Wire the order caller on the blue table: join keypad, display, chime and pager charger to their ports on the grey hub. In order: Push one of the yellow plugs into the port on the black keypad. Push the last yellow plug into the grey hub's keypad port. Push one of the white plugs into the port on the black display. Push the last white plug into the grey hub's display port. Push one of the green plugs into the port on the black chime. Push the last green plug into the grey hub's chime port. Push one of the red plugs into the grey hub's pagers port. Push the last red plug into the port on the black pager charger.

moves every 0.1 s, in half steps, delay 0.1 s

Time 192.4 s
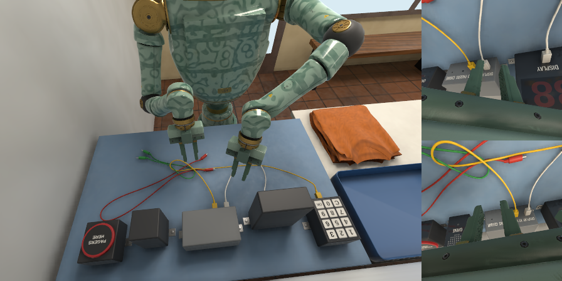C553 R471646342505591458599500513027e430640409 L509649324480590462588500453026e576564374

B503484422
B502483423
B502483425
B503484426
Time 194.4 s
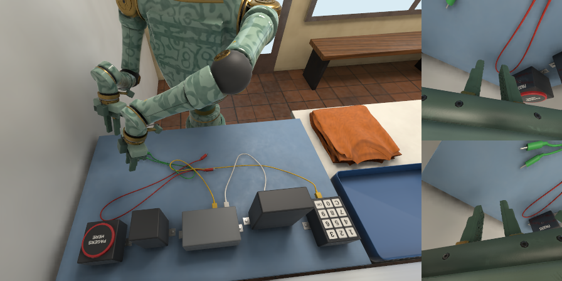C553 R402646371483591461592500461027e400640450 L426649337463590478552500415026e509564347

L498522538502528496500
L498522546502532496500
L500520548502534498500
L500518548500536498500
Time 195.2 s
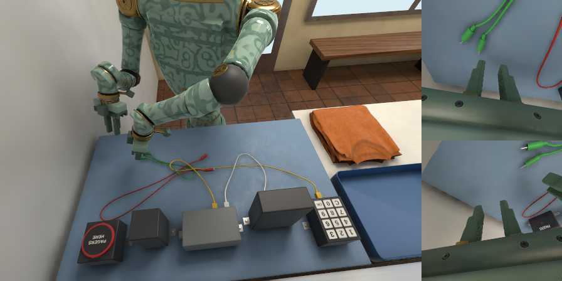C553 R402646371483591461592500461027e400640450 L425662357462592499503500400023e508574348

L499522518500512498500
L502506506500504500500
L502500500
hold
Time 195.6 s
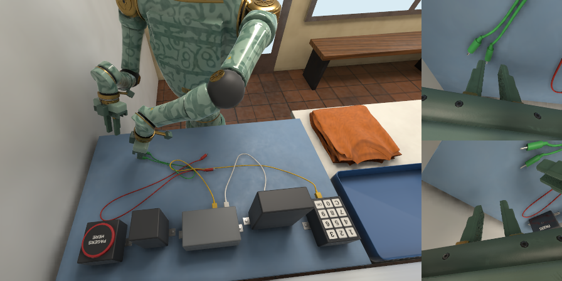C553 R402646371484591461592500461027e400640450 L425665359462593501497500400023e507577348

L500502500500500500497
L496514504
L494528508
L496536508
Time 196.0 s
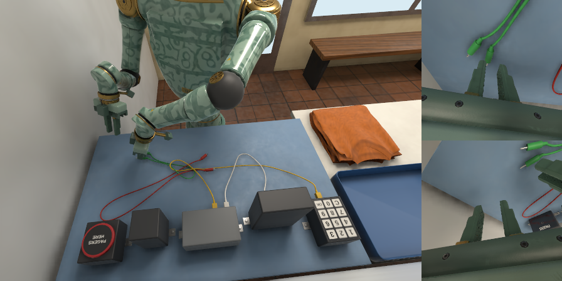C553 R402646371483591461592500461027e400640450 L424668360462593501497500400020e506580349

L498534506e488520509
L498526502
L500518500
L502510502
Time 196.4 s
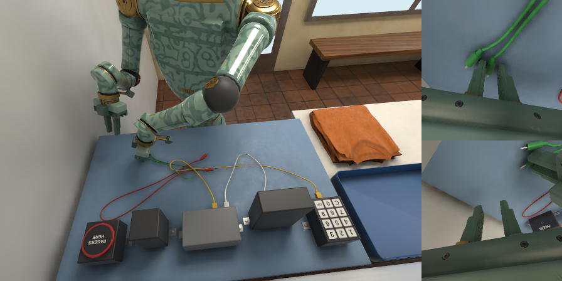C553 R402646371483591461592500461027e400640450 L424674360462593501497500400020e504583350

hold
hold
L500504502500500500480
hold
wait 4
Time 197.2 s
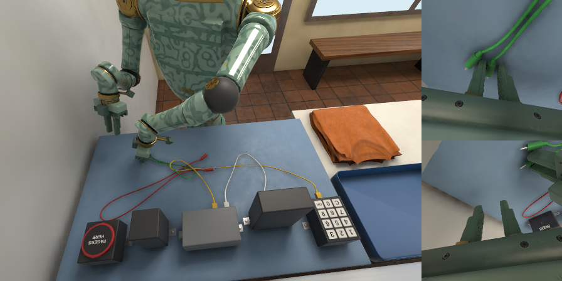C553 R402646371483591461592500461027e400640451 L424674361462592501497500400020e504584351

hold
L500504496
L500494496500496500500
L500478496500486500500
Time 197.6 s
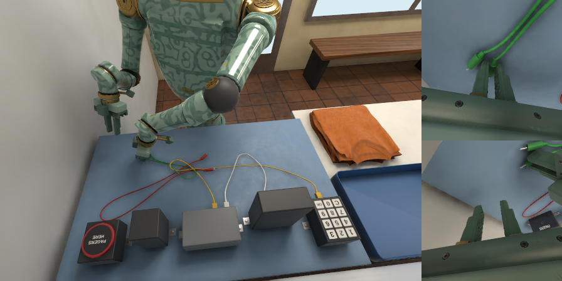C553 R402646371483591461592500461027e400640451 L424674361462592501497500400011e504584351

L502460492500478502500
L511452484498470502500
L519452475500466500500
L524458465500464500500
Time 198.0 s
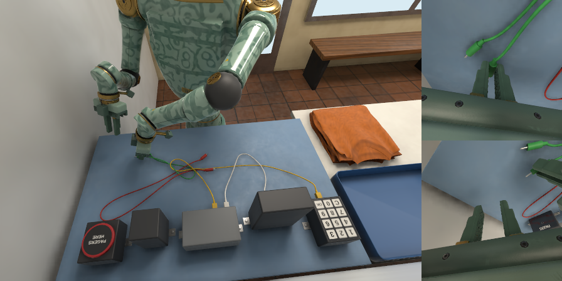C553 R402646371484591461592500461027e400640450 L425667359462592495513500401011e506578349

L526462459500464502500
L528462459500464502500
L528470459500464502500e516470493
L528482459498464502500
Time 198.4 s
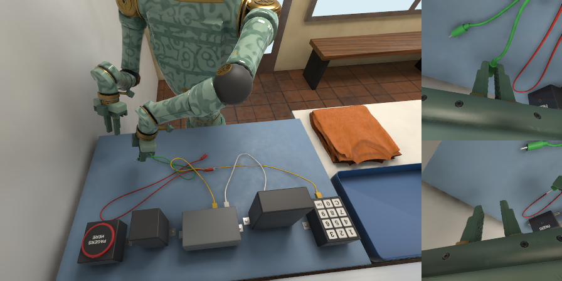C553 R402646371484591461592500461027e400640451 L430659350464592485540500408011e511571346

L528490459498464500500
L528496461500464500500
L526498459500462502500
L526500459498464502500
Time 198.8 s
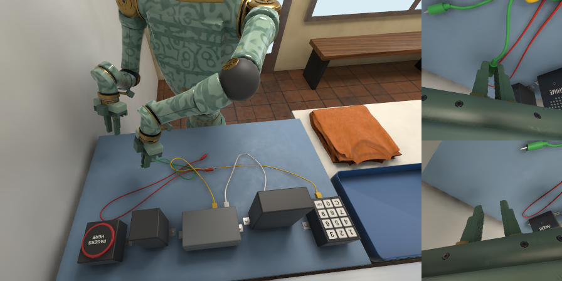C553 R402646371484591461592500461027e400639451 L436656341469592475563500423011e514568345

L528500461498464500500
L528500461498464500500
L528498459498464502500
L528498459498464502500
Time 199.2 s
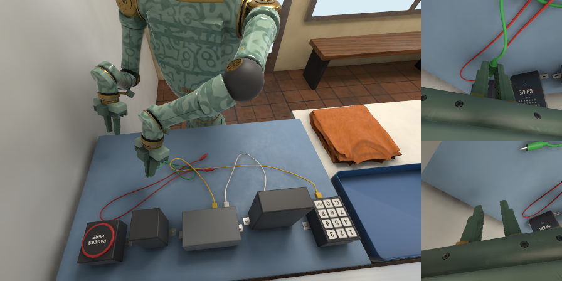C553 R402646371483591461592500461027e400639451 L442656332477591466582500443011e516568344

L526500459498464500500
L526502461498464500500
L526504461498464500500e494498502
L528506461498464500500e492500502
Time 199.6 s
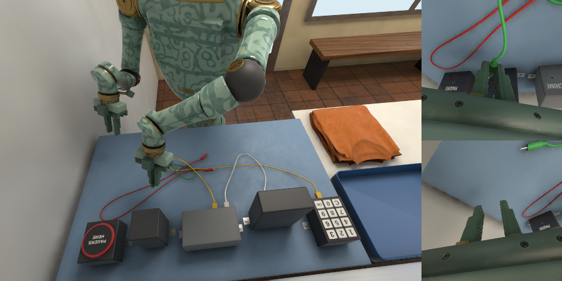C553 R402646371483591461592500461027e400640451 L449657322488591460596500472011e516568344

L528506459498464500500e494504502
L526506461498464500500e496510502
L524506465498468502500e492510502
L519504471498474500500e496512502
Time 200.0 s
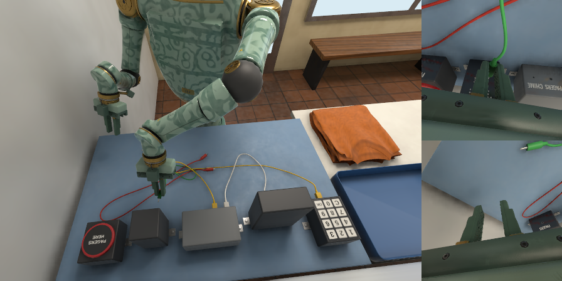C553 R402646371483591461592500461027e400640450 L454658314498590457600500496011e515569345

L513502481498482500500e498512502
L506502492e502508500
hold
L502500502500500500500
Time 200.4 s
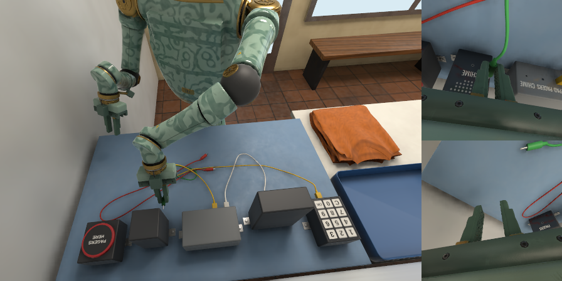C553 R402646371483591461592500461027e400640450 L457659309504590456600500510011e515571345

hold
hold
L486506501504500500500
L468516501508500500500
L462526496508500500500
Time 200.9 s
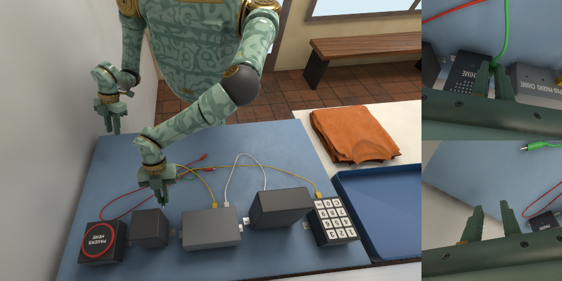C553 R402646371483591461592500461027e400640450 L456660310504590457599500510011e514572345

L464530488506502502500
L479522485
L493512484
L501504484500500500500
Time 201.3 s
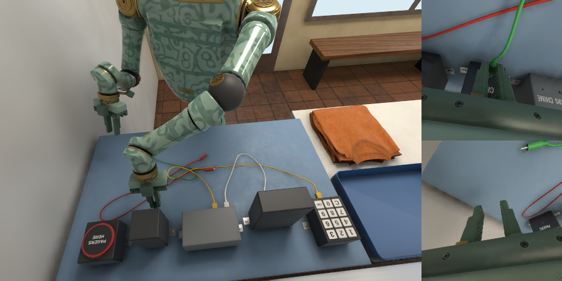C553 R402646371483591461592500461027e400640450 L449666307504592462600500510011e507580349

L501500484
L501500488
L500500490
hold
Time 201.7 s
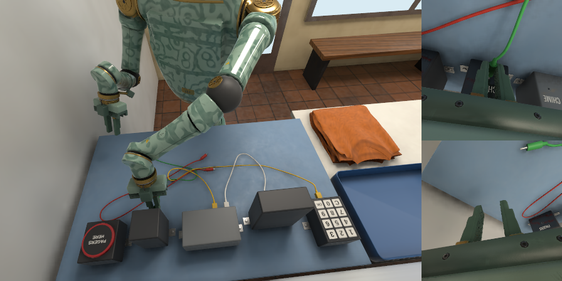C553 R402646371484591461592500461027e400640450 L449667304504593463600500510011e506582349

hold
L503498488496500500500
L503498480494500500500
L503498476492500500500
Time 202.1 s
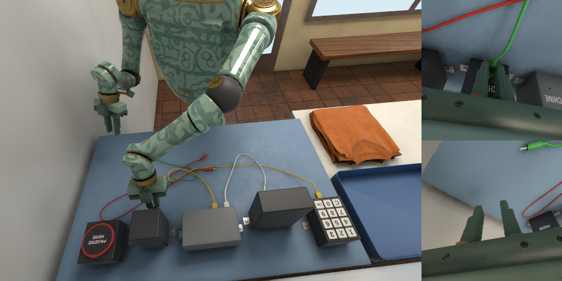C553 R402646371483591461592500461027e400640450 L449667303504592462600500510011e505582350

L503498474
L503496474502500500500
L503496480508500502500
L503496480500500502500
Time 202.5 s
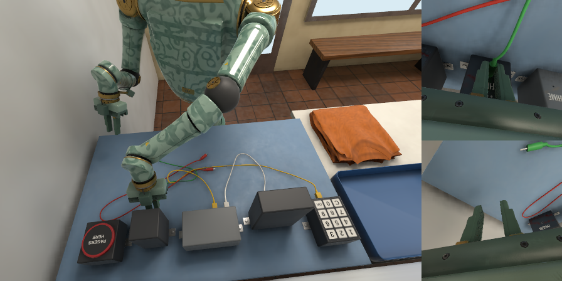C553 R402646372483590461592500461027e400640450 L449667301504593463599500510011e504584351

L503498480490500500500
hold
L503498480
hold
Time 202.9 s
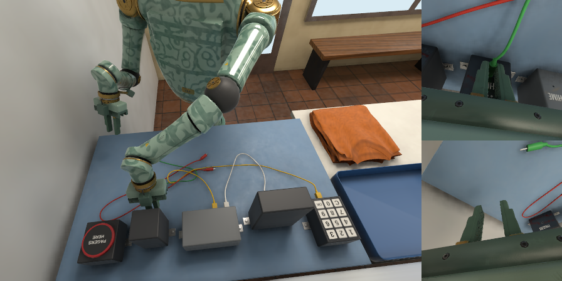C553 R402646372483590461592500461027e400640450 L449667301504593464599500510011e505584350

hold
L503498486496500500500
L500496492498500500500
L500496498500500500500
L500496502502500502500
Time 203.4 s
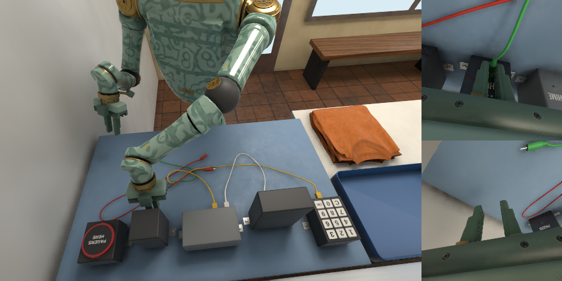C553 R402646371483591461592500461027e400640450 L449667301504593464599500510011e505584350

L500496504
hold
hold
L500498500500500500512
hold
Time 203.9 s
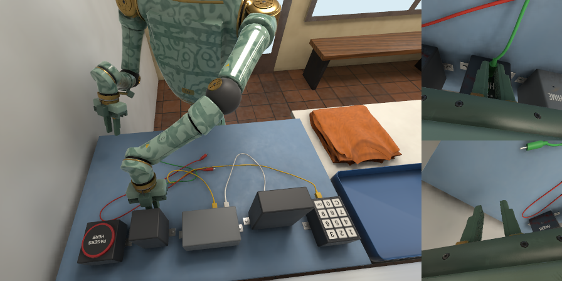C553 R402646371484591461592500461027e400640450 L449667301503594465599501510011e505584350

L500488504
L500476510
L499460522500504500500e517458487
L495452532500512500500
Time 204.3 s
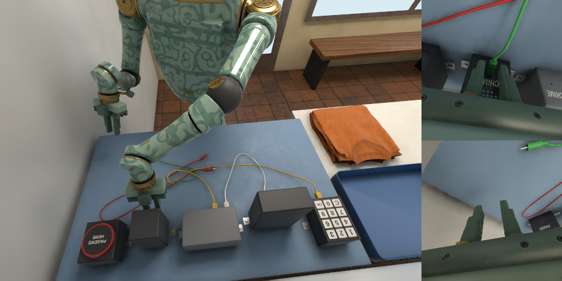C553 R402646371484591461592500461027e400640450 L449664302503594465599501510023e506582349

L492466536500522500500
L490486538502532500500
L488496538502536498500
L488498540502536498500
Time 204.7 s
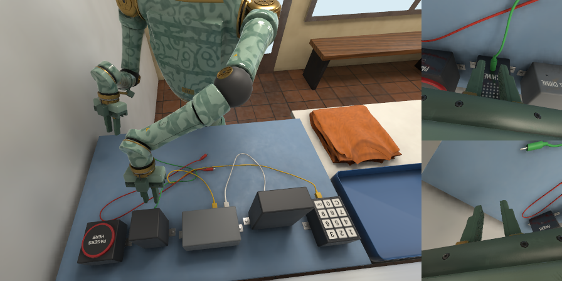C553 R402646371484591461592500461027e400640451 L447657310497594465600501494023e511574346

L486496539502538500500
L488496540500538500500
L488498540500536500500
L488500538502536500500
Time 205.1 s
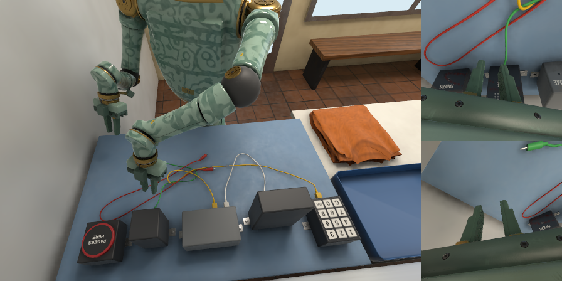C553 R402646371484591461592500461027e400640451 L444656318488594467594500466023e515573345

L488500538502538500500e508496496
L488500540500538498500
L488498540500536498500
L488500538502536500500
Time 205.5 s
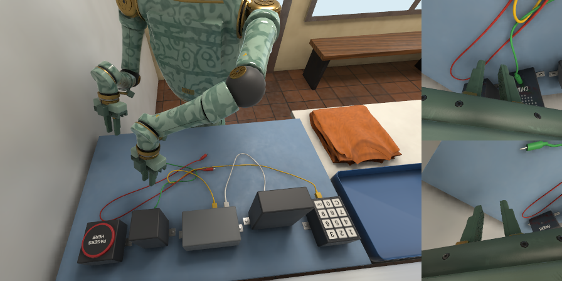C553 R402646371483591461592500461027e400640450 L442656327479594472580500440023e517572344

L488500538502538500500
L488500538500538500500
L488500540500536500500
L488500540500536498500
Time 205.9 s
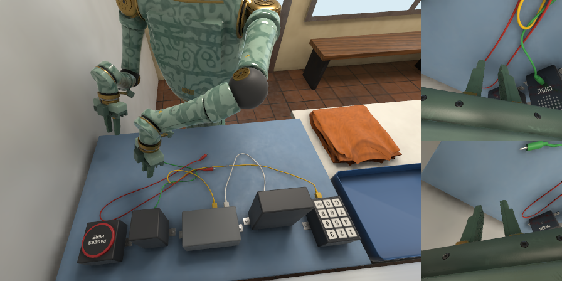C553 R402646371484591461592500461027e400640450 L439656335472594480560500420023e519573344

L488500540500538498500
L488500540502536500500
L488500538502536500500
L488500538500536500500
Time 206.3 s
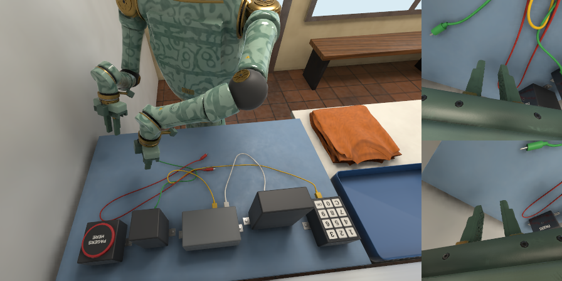C553 R402646371483591461592500461027e400640450 L436656345468594489532500405023e519575344

L486504539500538500500
L488508540500538498500
L488514540500536498500
L488518538500536500500
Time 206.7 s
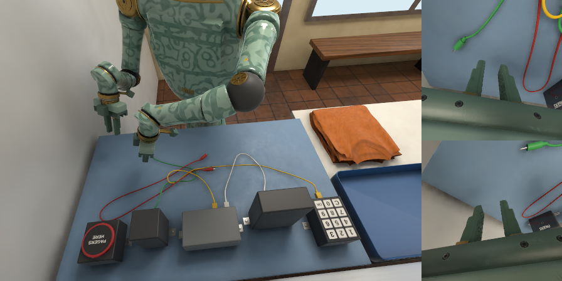C553 R402646371483591461592500461027e400640450 L434657352467594498507500400023e517576344

L488518538500538500500
L488518538500538500500
L488520540500536498500
L488520540500536498500
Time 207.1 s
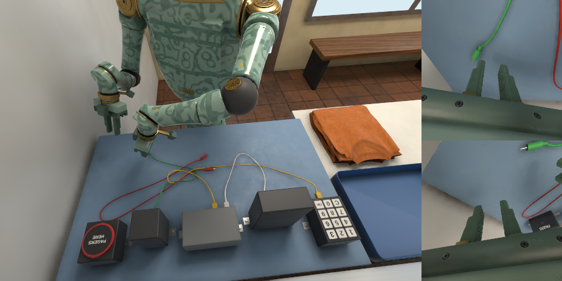C553 R402646371483591461592500461027e400640450 L431661360467594507479500402023e514581346

L491514534500532500500e482512509
L493512526500524500500
L495506514500512500500
hold
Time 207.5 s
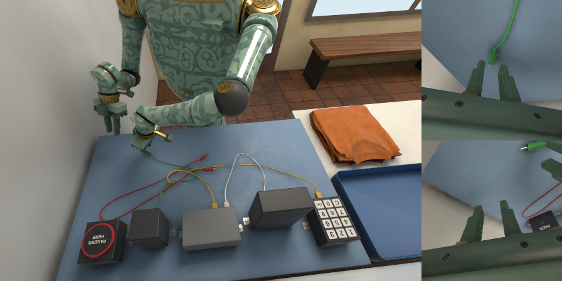C553 R402646371483591461592500461027e400640450 L429665368471595514456500410023e510584348

hold
L502498500500500500500
L500502500
L494514498
L490528498
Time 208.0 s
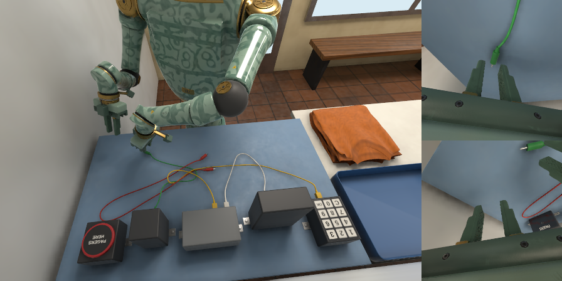C553 R402646371483591461592500461027e400640450 L428665368471595515455500411023e510585348

L492534498
L496534500
L498528500
L500518500
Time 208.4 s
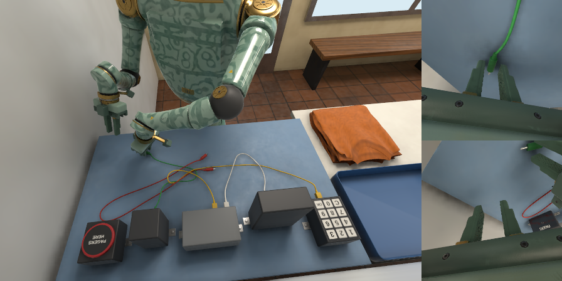C553 R402646371483591461592500461027e400640450 L427673368471595515455500411023e507591351

L500508500
hold
hold
L502504500500500500477
